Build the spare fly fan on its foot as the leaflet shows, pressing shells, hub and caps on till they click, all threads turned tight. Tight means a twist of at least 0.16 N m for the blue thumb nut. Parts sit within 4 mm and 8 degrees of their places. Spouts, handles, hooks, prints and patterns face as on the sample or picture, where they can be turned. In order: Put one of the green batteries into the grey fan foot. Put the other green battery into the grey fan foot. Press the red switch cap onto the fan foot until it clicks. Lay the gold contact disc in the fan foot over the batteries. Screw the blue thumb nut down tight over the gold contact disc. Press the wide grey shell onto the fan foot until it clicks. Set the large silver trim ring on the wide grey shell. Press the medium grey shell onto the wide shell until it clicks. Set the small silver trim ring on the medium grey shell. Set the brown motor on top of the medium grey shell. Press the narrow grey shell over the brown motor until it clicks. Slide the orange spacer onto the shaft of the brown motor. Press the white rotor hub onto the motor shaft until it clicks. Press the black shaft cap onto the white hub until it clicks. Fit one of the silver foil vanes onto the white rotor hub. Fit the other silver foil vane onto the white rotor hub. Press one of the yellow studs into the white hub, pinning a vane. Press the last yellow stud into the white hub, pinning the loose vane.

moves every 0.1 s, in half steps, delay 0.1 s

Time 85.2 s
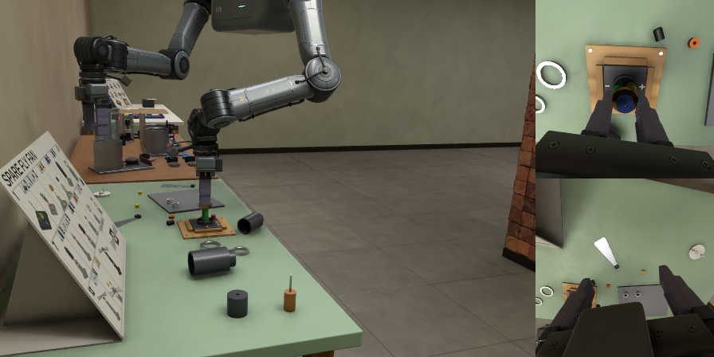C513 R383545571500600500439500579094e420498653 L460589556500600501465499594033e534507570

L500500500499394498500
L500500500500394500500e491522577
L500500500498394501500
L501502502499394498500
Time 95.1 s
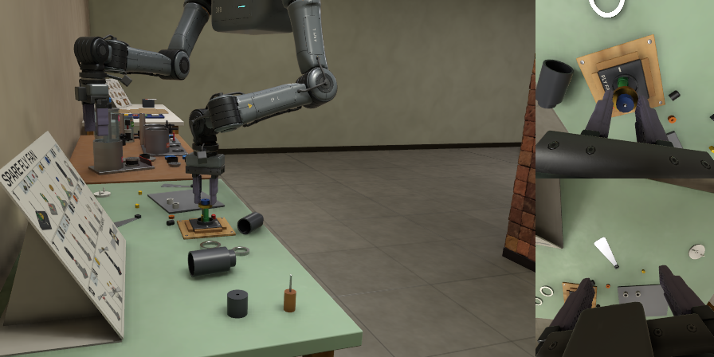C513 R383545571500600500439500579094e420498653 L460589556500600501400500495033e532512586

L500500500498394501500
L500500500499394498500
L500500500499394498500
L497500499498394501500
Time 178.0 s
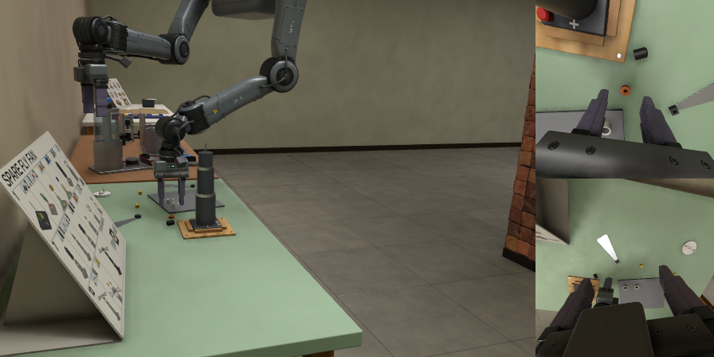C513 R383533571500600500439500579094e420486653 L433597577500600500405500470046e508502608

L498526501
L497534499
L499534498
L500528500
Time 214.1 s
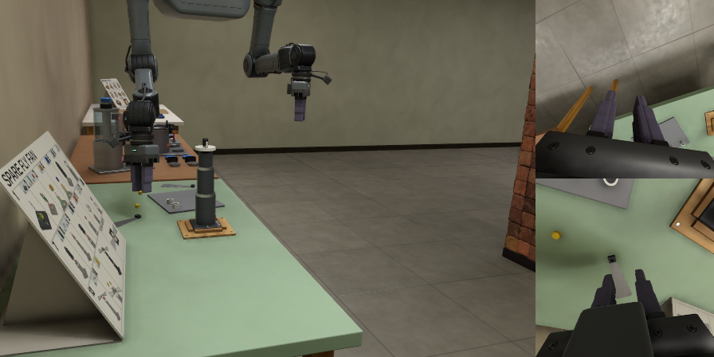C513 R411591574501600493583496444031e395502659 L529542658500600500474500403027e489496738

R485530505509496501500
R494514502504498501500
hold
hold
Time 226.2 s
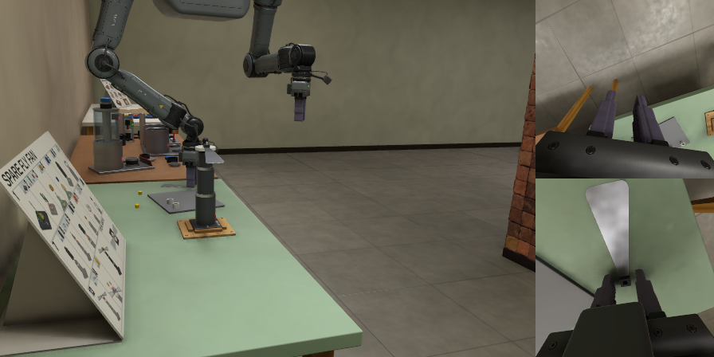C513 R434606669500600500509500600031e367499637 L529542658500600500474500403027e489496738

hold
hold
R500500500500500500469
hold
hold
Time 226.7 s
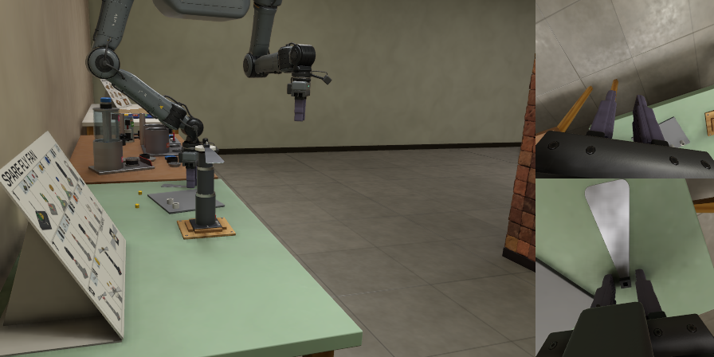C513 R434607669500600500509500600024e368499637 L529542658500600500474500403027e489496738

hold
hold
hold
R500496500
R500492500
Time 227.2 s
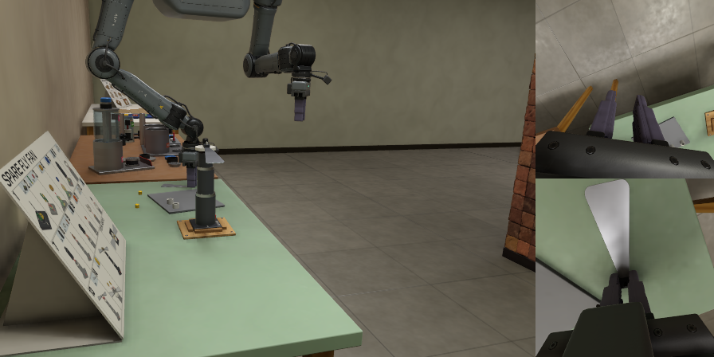C513 R434607669500600500509500600014e367498637 L529542658500600500474500403027e489496738

R499482498
R499470498500502500500
R501460491500506500500
R505454479500512500500
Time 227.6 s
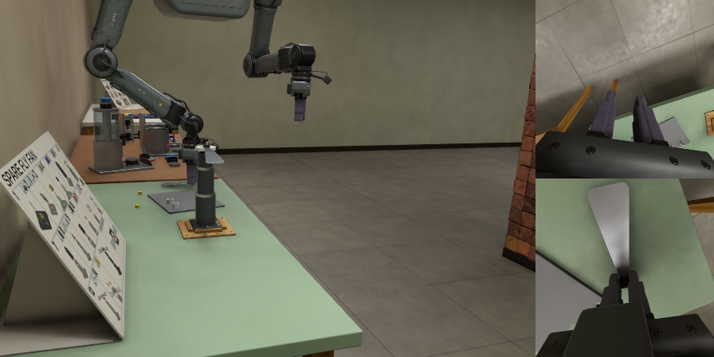C513 R434601669500600500510500600014e364497636 L529542658500600500474500403027e489496738

R509450459500522500500
R513448440500532500500e464488519
R517448428500538500500e467490533
R519450421500542500500e477496542
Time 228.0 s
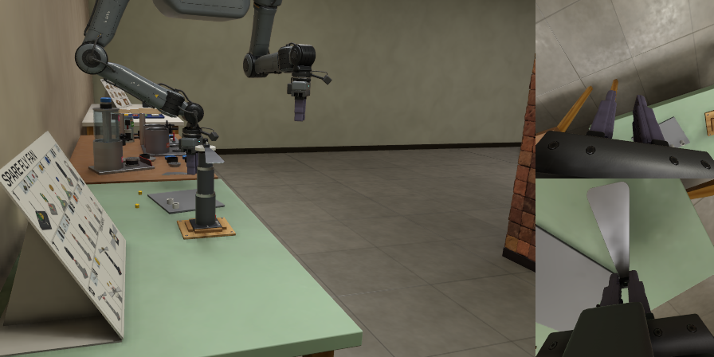C513 R436590658500600500529500596014e357495639 L529542658500600500474500403027e489496738

R522450416498542501500e488500551
R521450414498540501500e501504559
R521450414500538500500e518508564
R520450412500536500500e532512563
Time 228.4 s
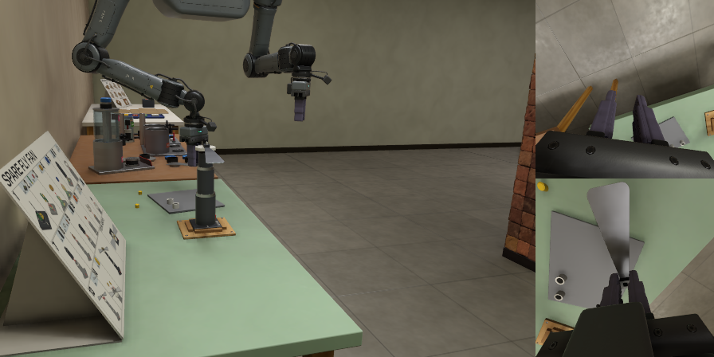C513 R441579640500600500557500582014e357495653 L529542658500600500474500403027e489496738

R520448412498534501500e545514556
R518448413498532501500
R518450413498530501500
R520450412498528501500
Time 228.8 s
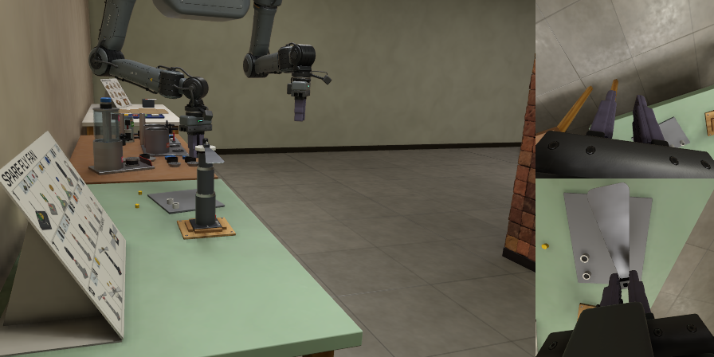C513 R445567621500600500576500565014e369499664 L529542658500600500474500403027e489496738

R520448412500526500500
R521448414500524500500
R522448416499522503500
R521448414499520503500
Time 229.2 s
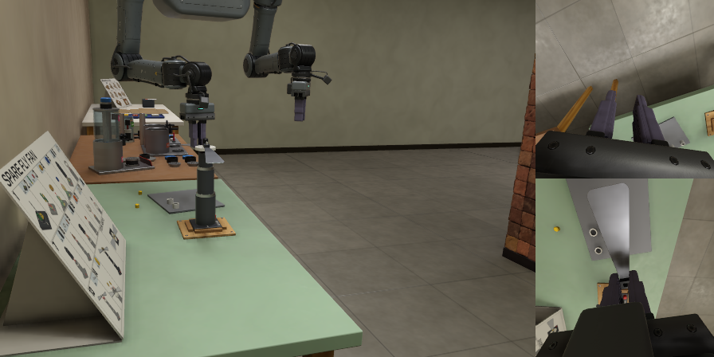C513 R449556602500600500587500549014e385502662 L529542658500600500474500403027e489496738

R520450412500518500500
R521452414500516500500
R520458412500514500500
R521466408498512501500
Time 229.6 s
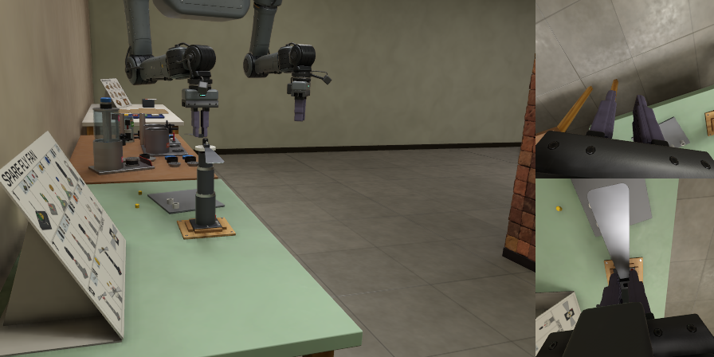C513 R454545583500600500593500537014e399503650 L529542658500600500474500403027e489496738

R521476414498508501500
R518486424500506500500
R513496440500504500500
R508500461
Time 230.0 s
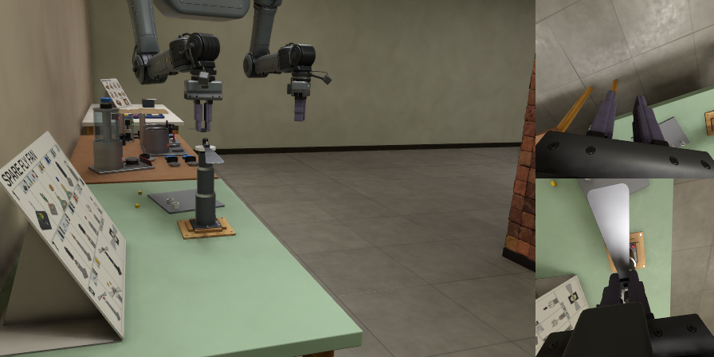C513 R458541565500600501595500531014e408501636 L529542658500600500474500403027e489496738

R504500480497502499500
hold
R500500500500500500500
hold
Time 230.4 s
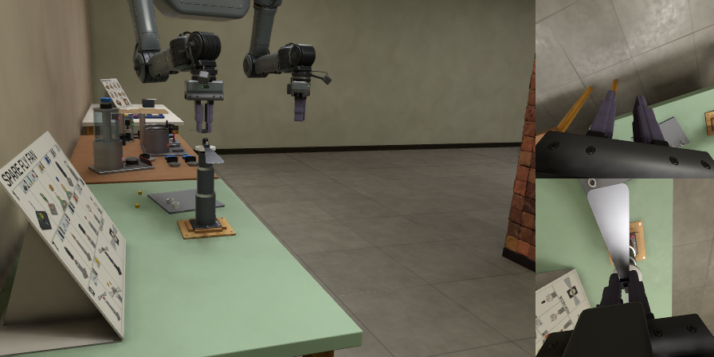C513 R458541561500600500595500530014e408500634 L529542658500600500474500403027e489496738

R500500500
R500502500
R500504500503500501500
R499506503503498501500
R499510503504498501500
R499514504504498501500
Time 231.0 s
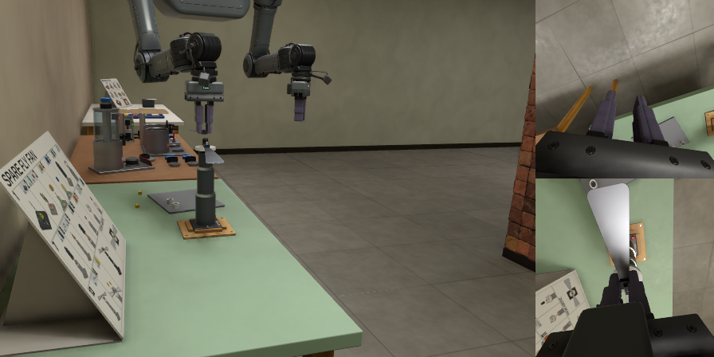C513 R458542561499600501595500531014e409500634 L529542658500600500474500403027e489496738

R501514502
R500516500
R500518500
R500518500
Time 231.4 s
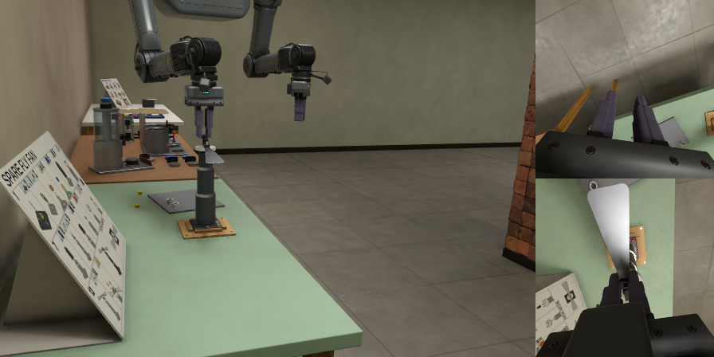C513 R458545562499600503595500532014e408500634 L529542658500600500474500403027e489496738

R500518500
R498516501
R500510500
R500504500500502500500
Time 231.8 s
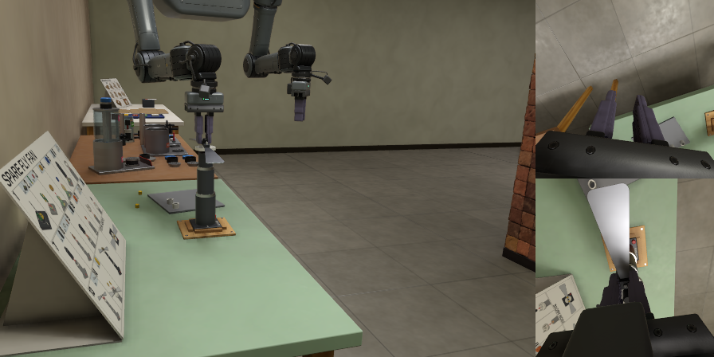C513 R458549562499600503595500532014e408500634 L529542658500600500474500403027e489496738

hold
hold
R500500500500500500514
hold
hold
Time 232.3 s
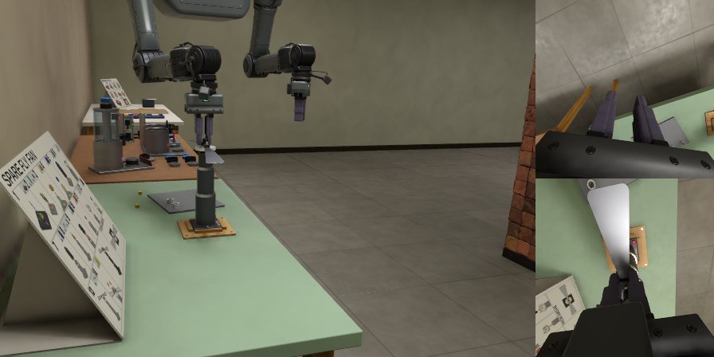C513 R458549562499600503595500531014e408500634 L529542658500600500474500403027e489496738

hold
hold
hold
R500498500
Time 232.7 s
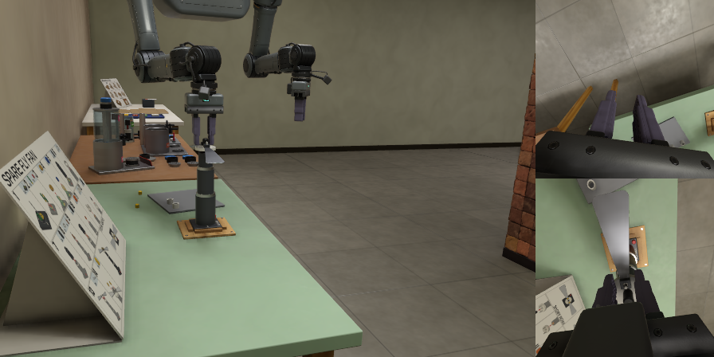C513 R458549562499600503595500531028e408500634 L529542658500600500474500403027e489496738

R500492500
R500482500
R500472500
R493466505500502500500
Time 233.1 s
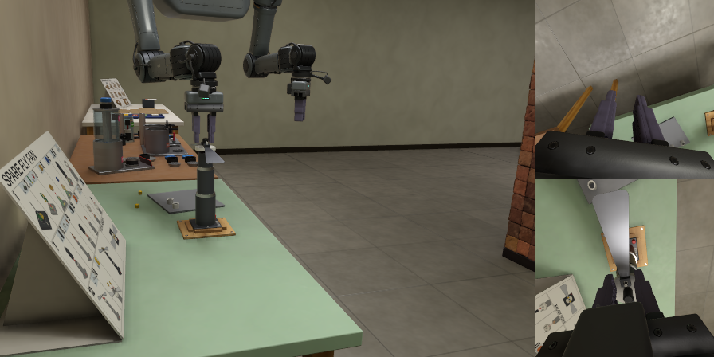C513 R458546562499600503595500531028e409500634 L529542658500600500474500403027e489496738

R481468513500506500500
R465478527500512500500e475508532
R447488537500520500500e461512545
R432500547499526503500e455512560
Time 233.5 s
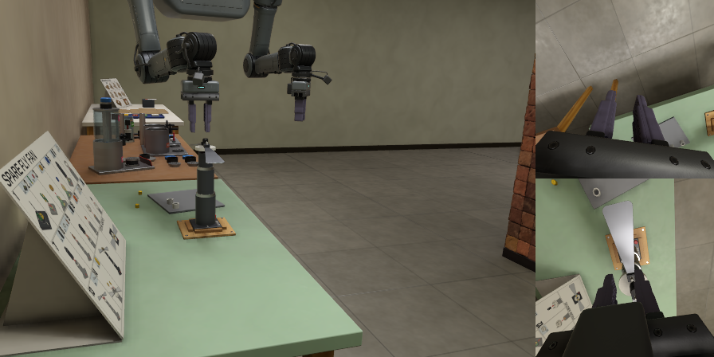C513 R453540566500600503597500524028e404502641 L529542658500600500474500403027e489496738

R422508555499528503500e450508570
R418514556500530500500e446504576
R418516556500530500500e449498577
R424524554498530501500
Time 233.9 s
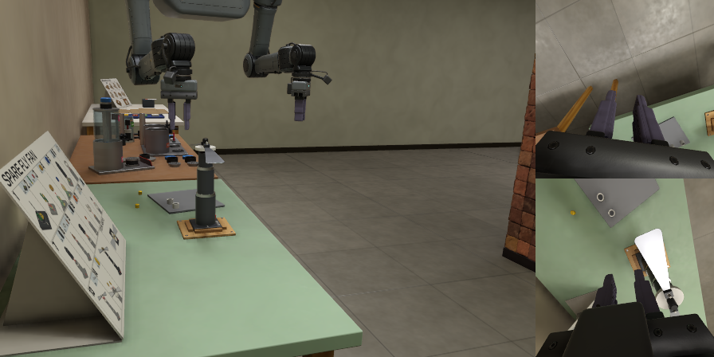C513 R435542578500600502600500502028e393503658 L529542658500600501474500403027e489496738

R430536550498530501500
R439552543501530502500
R449566535501530502500
R457578530500530500500
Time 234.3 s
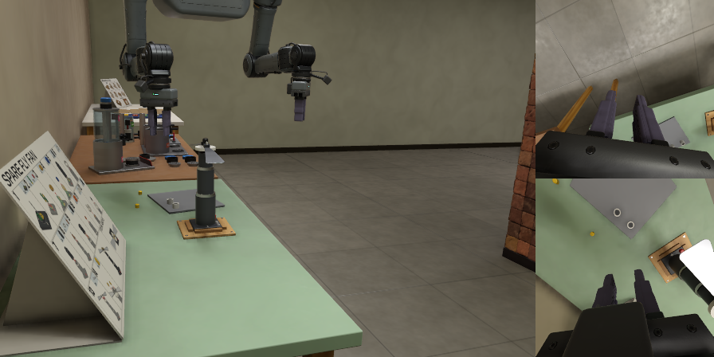C513 R421552588499600502598501479028e385500671 L529542658500600501474500403027e489496738

R461586528498530501500
R464590525498530501500
R464590523498530501500
R464590525498530501500
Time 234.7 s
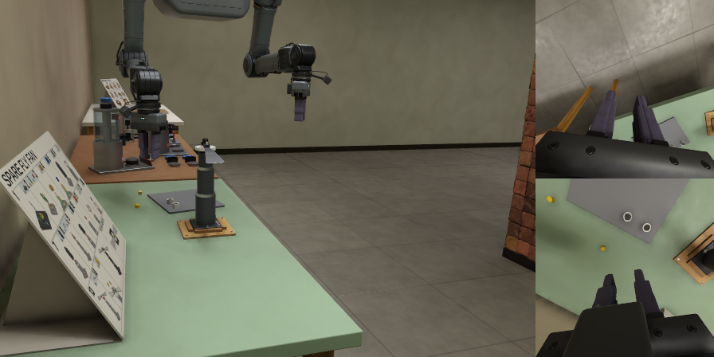C513 R412571594500600501590501457028e381498677 L529542658500600500474500403027e489496738

R464588525500530500500e516496516
R468582524499528498500
R473572520497524499500
R477554514498518501500
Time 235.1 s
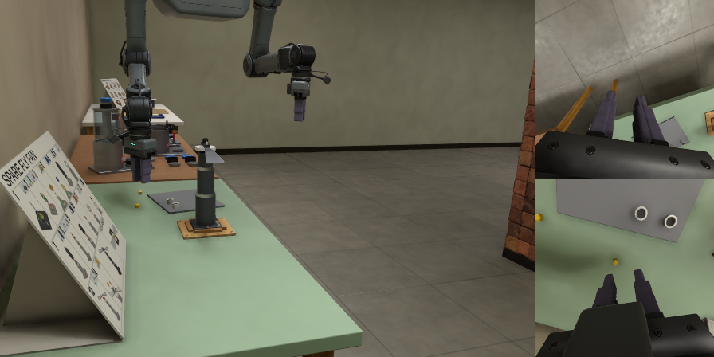C513 R405590600500600501579500438028e386497679 L529542658500600500474500403027e489496738

R484534510498512501500
R493516505500506500500
R497506503
R500500500
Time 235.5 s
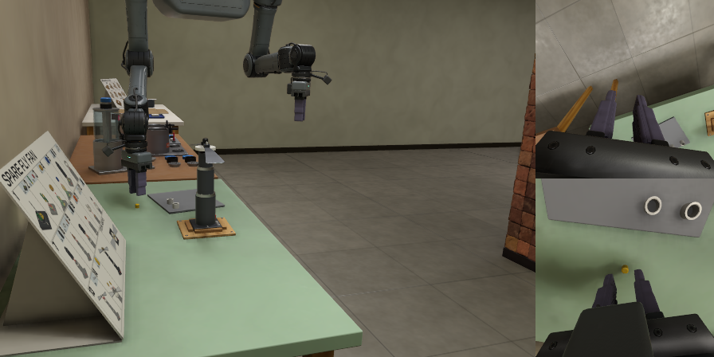C513 R402596601500600500574500432028e386497679 L529542658500600501474500403027e489496738

hold
hold
R500506500
R500516500
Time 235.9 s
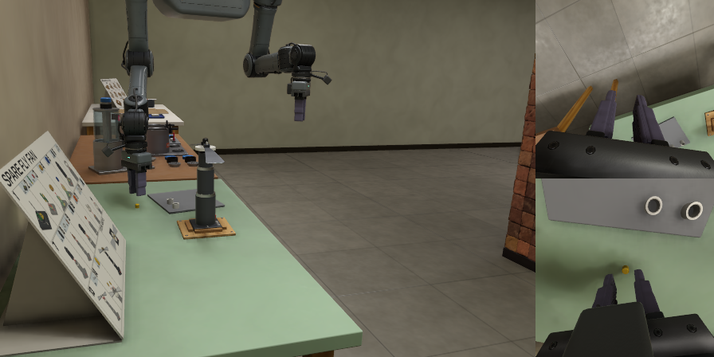C513 R402597601500600500574500432028e386498679 L529542658500600500474500403027e489496738

R500526500
R502534499
R502534499e507506483
R500528500e508506487
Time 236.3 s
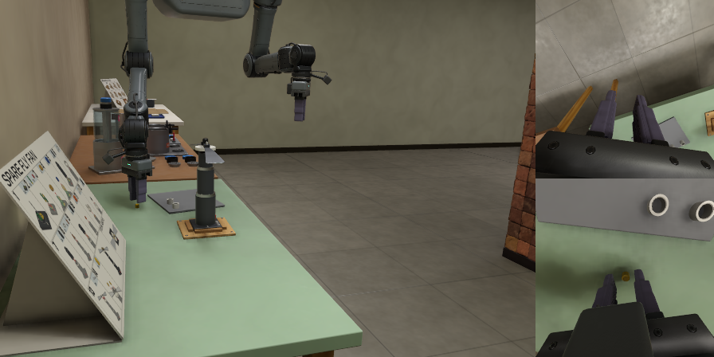C513 R402604601500600500574500432028e387499675 L529542658500600500474500403027e489496738

R500518500e504504492
R500510500e501502496
Re501500497
hold
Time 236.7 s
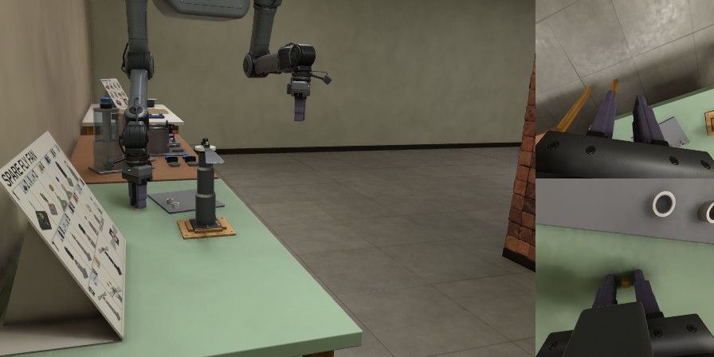C513 R402606601500600500574500432028e388499674 L529542658500600500474500403027e489496738

R500500500
hold
R500500500500500500472
hold
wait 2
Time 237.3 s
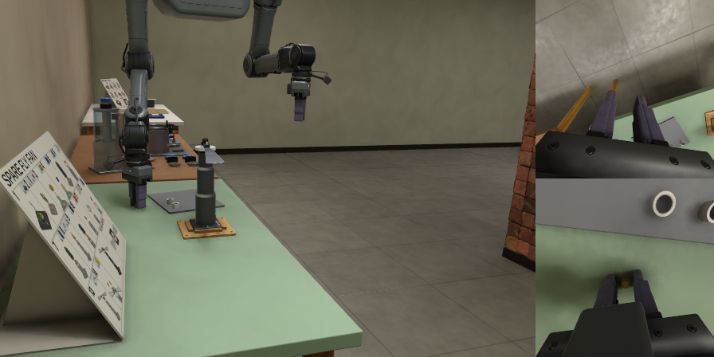C513 R402606601500600500574500432012e388499674 L529542658500600500474500403027e489496738

hold
hold
hold
R500494500
R500486500
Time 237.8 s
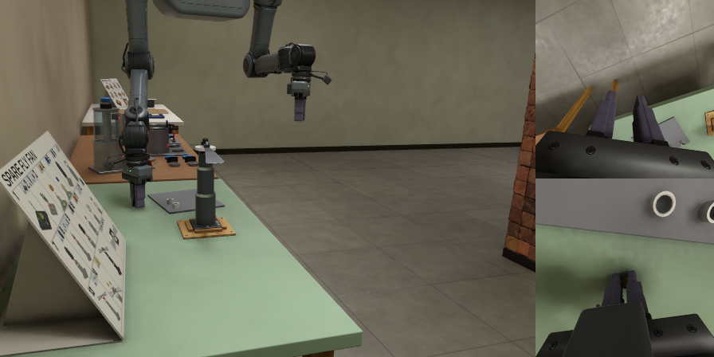C513 R402606601500600500574500432011e388499674 L529542658500600500474500403027e489496738

R501472497500498500500
R506456494500494500500
R515438488500488500500
R524424483500480500500
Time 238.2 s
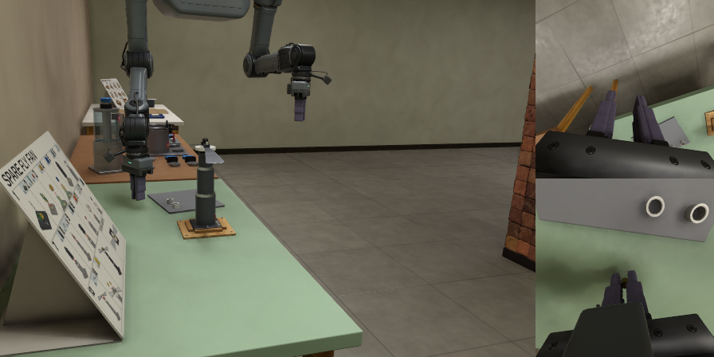C513 R404596600500600500577500436011e385498677 L529542658500600500474500403027e489496738

R531414479500474500500
R536408475500472500500
R539406472500470500500
R539406472500468500500
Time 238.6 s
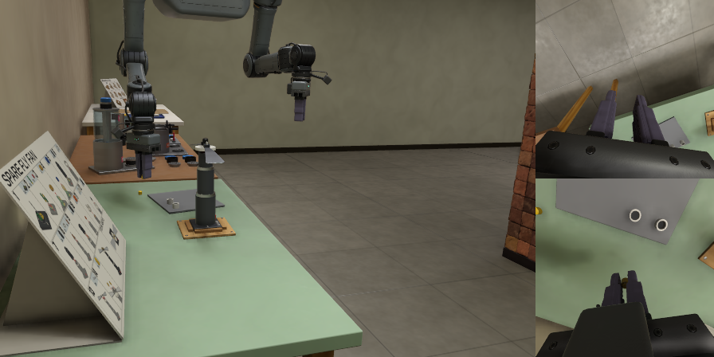C513 R411577595500600500589500454011e381498677 L529542658500600500474500403027e489496738

R541408471500468500500
R541410473502470499500
R544410470502470499500e520512466
R546414467500468500500e520514455
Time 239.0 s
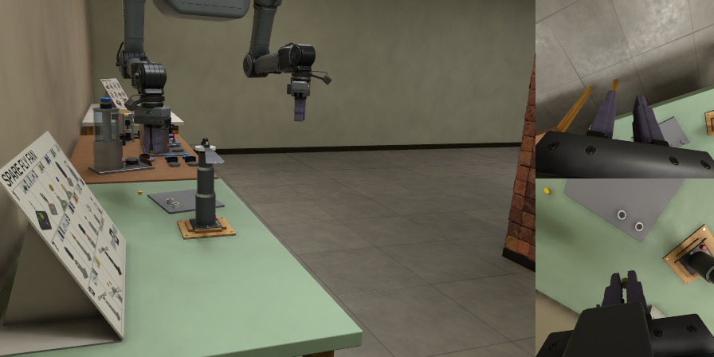C513 R420556589500600500597500476011e383500671 L529542658500600500474500403027e489496738

R553428463501468502500e531516445
R563444457501470502500e543514436
R575462448500470500500e546510427
R580478443502470499500e549506422
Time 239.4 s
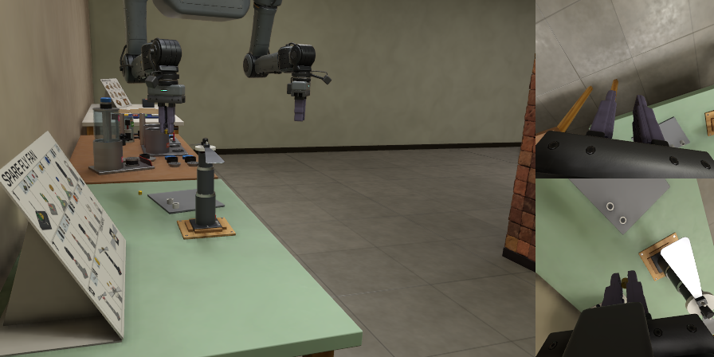C513 R434543579499600500600501500011e391503657 L529542658500600500474500403027e489496738

R583486441501470497500
R583490441499470498500
R575496448498472501500
R565498454500476500500
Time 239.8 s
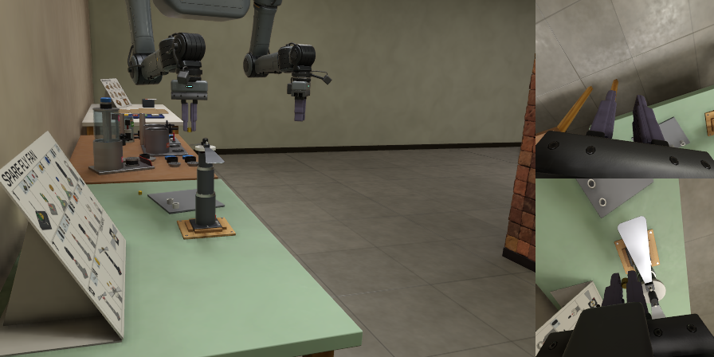C513 R452541566499600500597501522011e403502640 L529542658500600500474500403027e489496738

R544500470499484498500
R528500482499492498500
R511500494500496500500
R503498497
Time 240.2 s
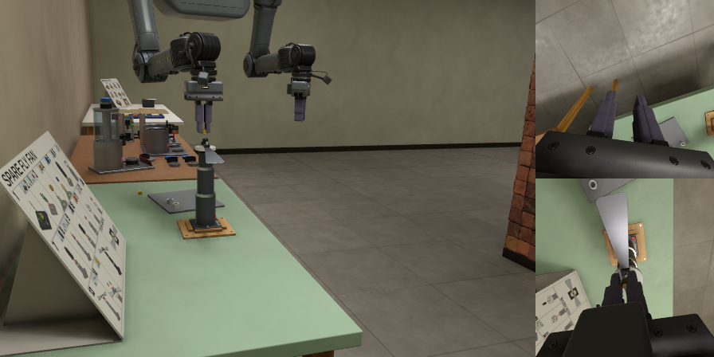C513 R458541562500600500595500530011e408500634 L529542658500600500474500403027e489496738

hold
hold
R500504500
R500506500
R499510503
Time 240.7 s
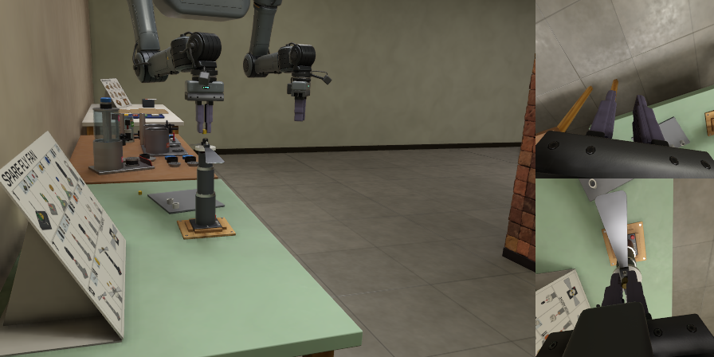C513 R459542561500600500595500530011e407500634 L529542658500600500474500403027e489496738

R499512503
R499514503
R500516500
R500518500
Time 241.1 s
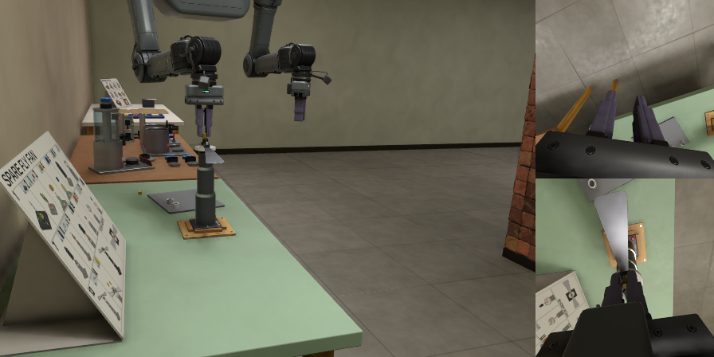C513 R458545562500600500595500531011e407500635 L529542658500600500474500403027e489496738

R499518503
R497518503502500499500
R497520503503500501500
R496528506
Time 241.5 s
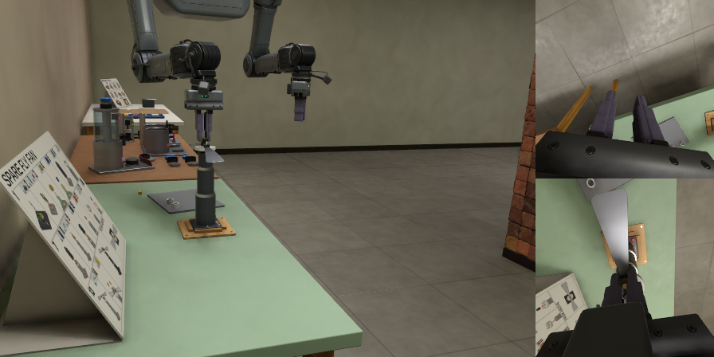C513 R458547562500600501595500531011e406500635 L529542658500600500474500403027e489496738

R494534508
R493538511503500501500
R493540511
hold
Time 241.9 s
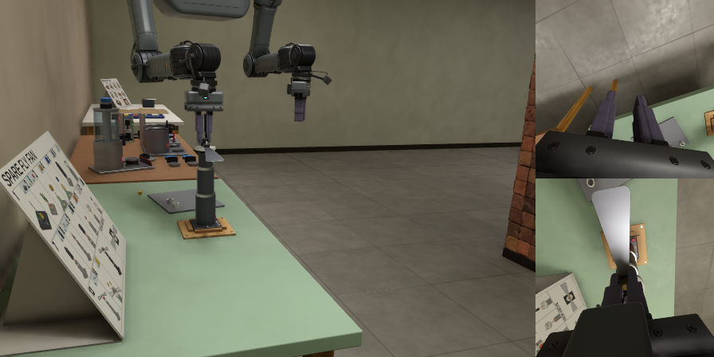C513 R458548562500600500595500531011e406500635 L529542658500600500474500403027e489496738

R493536511
hold
hold
R496520506
R498506501503500501500
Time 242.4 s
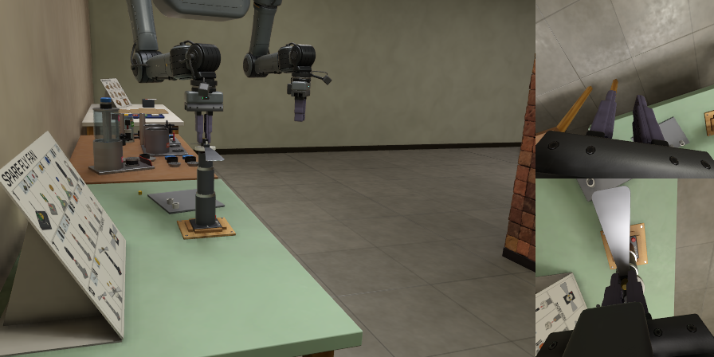C513 R458548562500600500595500531011e406500635 L529542658500600500474500403027e489496738

R502500499500500500500
R502494499
hold
R499496498
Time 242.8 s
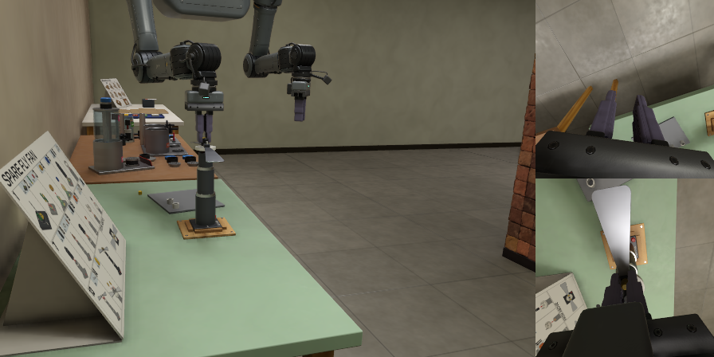C513 R458547562500600500595500531011e406501635 L529542658500600500474500403027e489496738

hold
hold
R500504500
R500506500500502500500
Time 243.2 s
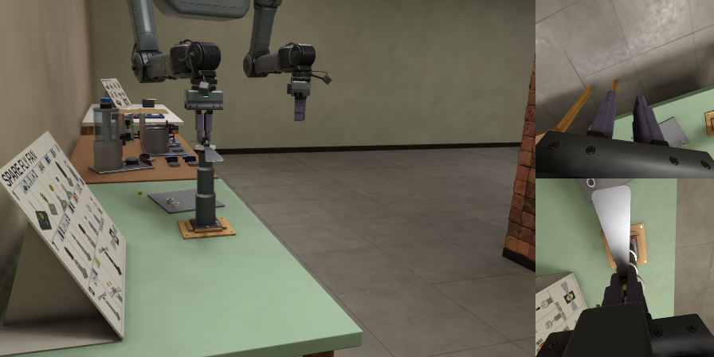C513 R458547562500600500595500531011e406500635 L529542658500600500474500403027e489496738

R500504500
hold
hold
R500502500500500500517
hold
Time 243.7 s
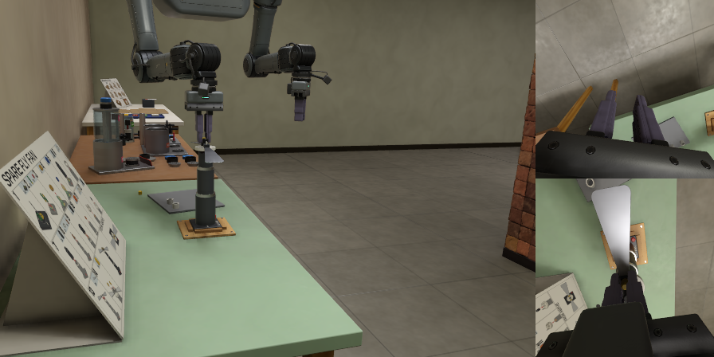C513 R458548562500600500595500530011e406500635 L529542658500600500474500403027e489496738

hold
hold
hold
hold
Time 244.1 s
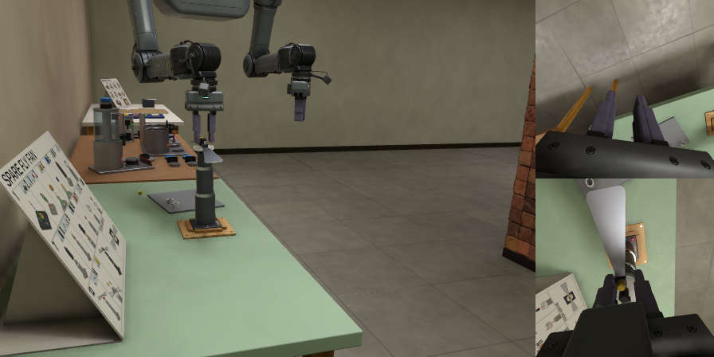C513 R458548562500600500595500530028e406500635 L529542658500600500474500403027e489496738

R498500501
R500492500
R501482502
R497472503
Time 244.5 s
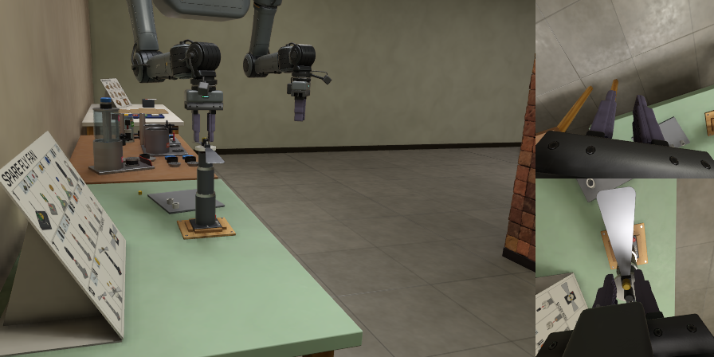C513 R458546562500600500595500530028e407500635 L529542658500600500474500403027e489496738

R488468515500504500500
R474474530500510500500
R458486549500516500500
R444498564500520500500e450512564
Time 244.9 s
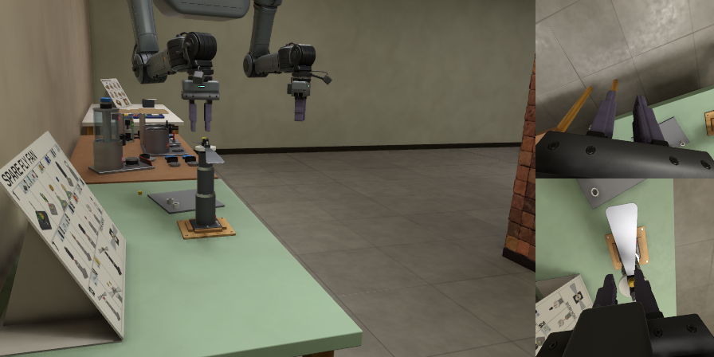C513 R453540568500600500597500523028e404502642 L529542658500600500474500403027e489496738

R436506573501524502500
R434510578501526502500
R435512580500526500500
R432516579500526500500
